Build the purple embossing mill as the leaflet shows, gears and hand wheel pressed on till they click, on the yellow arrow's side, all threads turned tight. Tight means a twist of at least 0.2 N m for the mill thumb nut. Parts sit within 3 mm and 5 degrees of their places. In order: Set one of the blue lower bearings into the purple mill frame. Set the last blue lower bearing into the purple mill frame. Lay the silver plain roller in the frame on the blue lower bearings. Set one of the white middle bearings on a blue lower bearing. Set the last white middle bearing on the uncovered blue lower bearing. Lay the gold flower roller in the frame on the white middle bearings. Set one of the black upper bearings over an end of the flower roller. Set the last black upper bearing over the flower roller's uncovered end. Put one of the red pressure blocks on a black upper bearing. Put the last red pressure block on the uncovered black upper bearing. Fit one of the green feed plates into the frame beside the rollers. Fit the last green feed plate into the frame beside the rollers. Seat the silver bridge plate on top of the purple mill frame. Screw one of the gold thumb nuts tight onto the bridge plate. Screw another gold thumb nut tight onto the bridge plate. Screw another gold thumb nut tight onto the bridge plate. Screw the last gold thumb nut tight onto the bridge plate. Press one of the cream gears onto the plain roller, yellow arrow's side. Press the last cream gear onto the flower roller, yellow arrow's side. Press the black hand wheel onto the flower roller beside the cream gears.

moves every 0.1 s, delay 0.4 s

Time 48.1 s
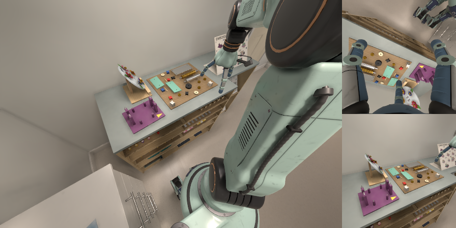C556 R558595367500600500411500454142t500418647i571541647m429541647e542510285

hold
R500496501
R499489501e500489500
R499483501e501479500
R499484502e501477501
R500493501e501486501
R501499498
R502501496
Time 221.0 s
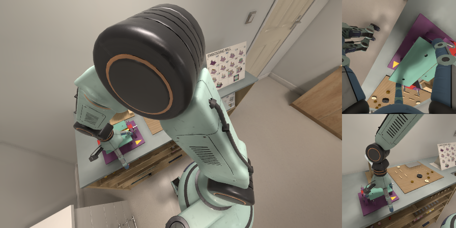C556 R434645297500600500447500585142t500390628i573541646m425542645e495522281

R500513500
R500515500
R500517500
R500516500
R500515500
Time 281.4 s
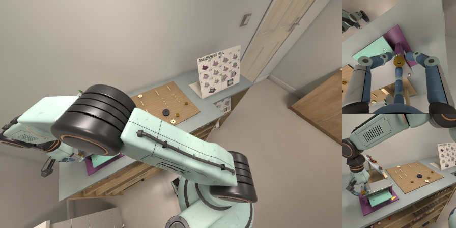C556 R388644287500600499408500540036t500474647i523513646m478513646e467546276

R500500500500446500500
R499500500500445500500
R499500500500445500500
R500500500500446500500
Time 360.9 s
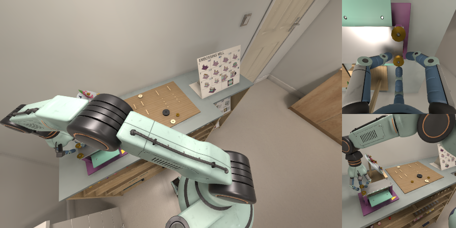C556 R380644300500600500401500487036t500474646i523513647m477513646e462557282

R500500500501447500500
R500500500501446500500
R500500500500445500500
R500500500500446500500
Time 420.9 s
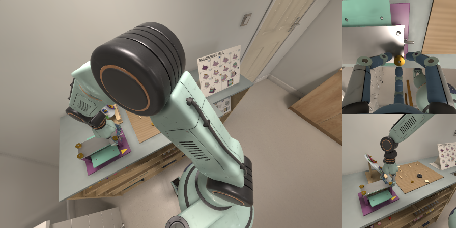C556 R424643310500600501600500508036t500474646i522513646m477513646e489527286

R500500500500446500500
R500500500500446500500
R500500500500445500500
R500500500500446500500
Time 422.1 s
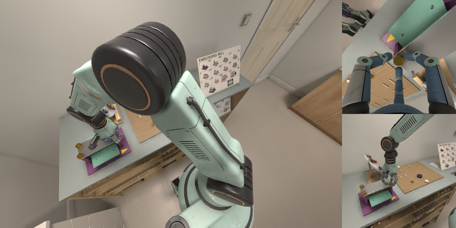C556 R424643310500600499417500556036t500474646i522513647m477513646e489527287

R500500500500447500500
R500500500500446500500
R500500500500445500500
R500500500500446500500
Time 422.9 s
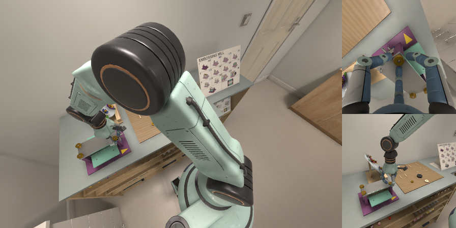C556 R424643310500600499451499413036t500474646i522513647m477513646e489527287

R500500500500446500500
R500500500500450500500
R500500500500469500500
hold
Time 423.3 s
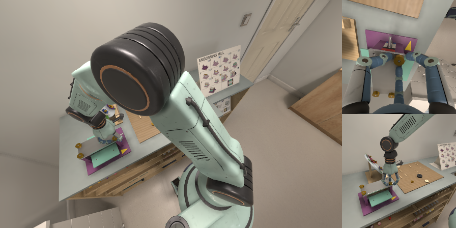C556 R424643310500600500530500405036t500474646i522513647m477513646e489527287

hold
hold
hold
hold
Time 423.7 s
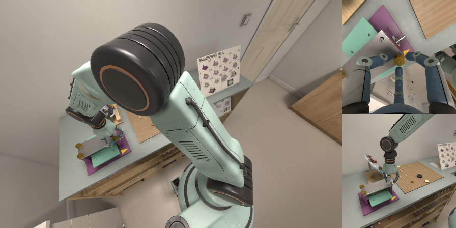C556 R424643310501600500584499445036t500474646i522513647m477513646e489527286

hold
hold
hold
R500501500
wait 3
Rt500504500i496497500m504498500
hold
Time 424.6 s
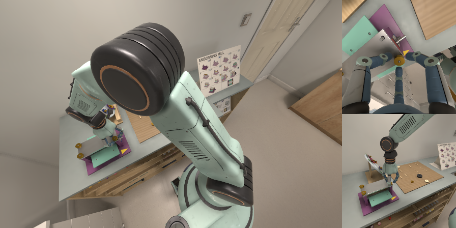C556 R424644310501600500584499446036t500474646i522513647m477513646e489527287

Rt500503501i496497500
Rt500504501i496497500m504498500
Rt500504500i496498500m504498500
Rt500505500i495498500m504498500
Rt500505500i500500499m504497500
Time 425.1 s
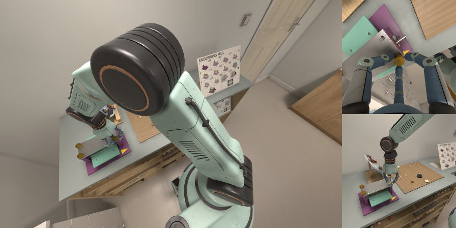C556 R424644310501600500584499446029t500478646i519511647m480512646e489527287

Rt500502499i496498498m503498499
R500501500t500506497i491494495m508495496
Rt500507496i488493495m510494495
Rm509495495
Ri490494495
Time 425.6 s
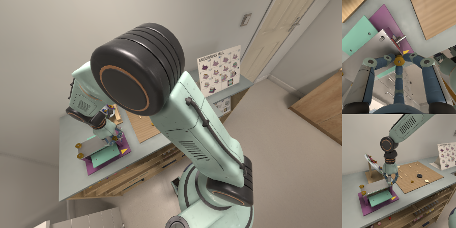C556 R424644310501600500584499446022t500482647i517510647m483510647e489527286

hold
R500501500
R500501500501511500500
R500501500500531500500
R500501500500546500500t500508496i489494495m510494495
R500500500500550500500i489495495m509495496
R500500500500551500500i488494494m510494495
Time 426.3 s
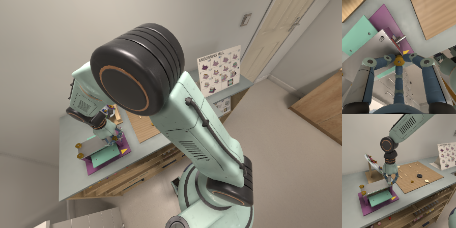C556 R424644310501600500584499446020t500482646i516509646m484509646e488527287

R500501500500550500500t500510496i486493493m512493494
R500500500500550500500
R500500500500551500500
R500500500500551500500t500510495
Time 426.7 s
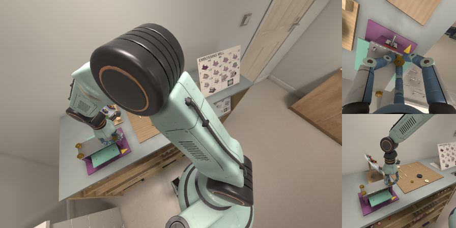C556 R424644310501600500538500408020t500482646i516508646m484509646e489527286

R500500500500551500500
R500500500499550500500
R500500500499550500500
R500500500500550500500
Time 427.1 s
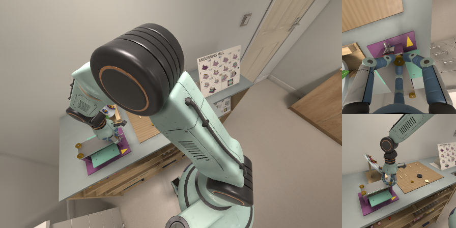C556 R424644310501600500464500407020t500482646i516508646m485509646e488528287

R500500499500551500500
R500500499500545500500t500508497i488495495m510493495
R500500499500534500500i489496496m508494496
R500500499500526500500t500507497i489497496m507494496
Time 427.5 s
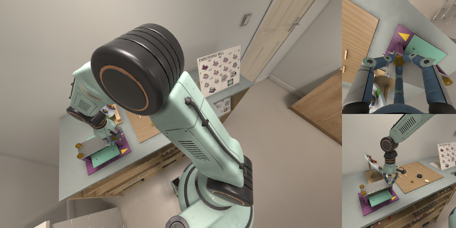C556 R424644310501600499409500458020t500482646i516508646m485509646e488528287

R499500499500524500500t500508496i488496494m509493495
R499501500500524500500t500509496i486496494m510492494
R499501500500525500500t500511495i484496493m511491493
R499500500500525500500m510490493
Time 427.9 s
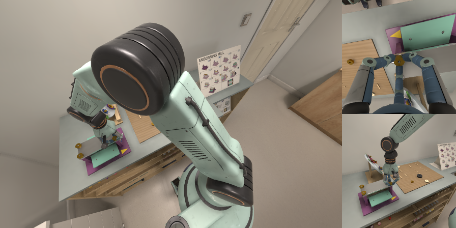C556 R424644310500600499402500518020t500482646i516508646m485510646e489527287

R500500500500524500500i485500494m510488493
R500500501500524500500m509486493
R500500501500524500500i484503495
R500500501500525500500
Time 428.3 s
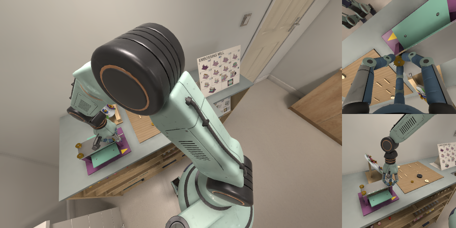C556 R424644310500600499418501557019t500482646i516505646m486511646e489527287

R500500501500524500500i484504494m508484493
R500500501500524500500i483505494
R501500501500525500500
R501500501500525500500m507483493
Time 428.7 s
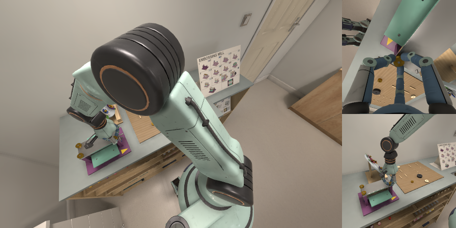C556 R424644310500600499444501583019t500483646i516504646m486512646e489527287

R501500501501525500500
R501500501501525500500
R501500501500525500500
R501500501500525500500
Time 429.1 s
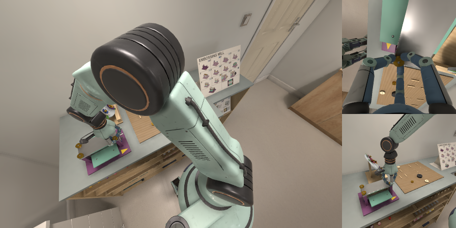C556 R424644310500600499477501597019t500483646i516503646m486513646e489527287

R501500501500525500500
R502500500500525500500
R502500499500525500500t501511495i488500495m506481493
R502500498500525500500
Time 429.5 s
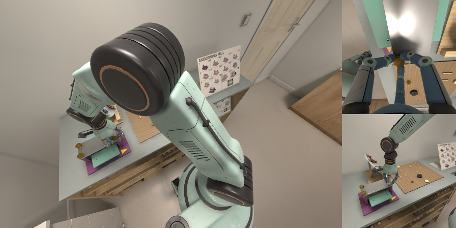C556 R424644310500600500514500599019t500483646i517502646m487514646e489527287

R500500499500525500500i492494495
R500500499500525500500
R500500499500525500500i491492495m508486494
R499500499500525500500
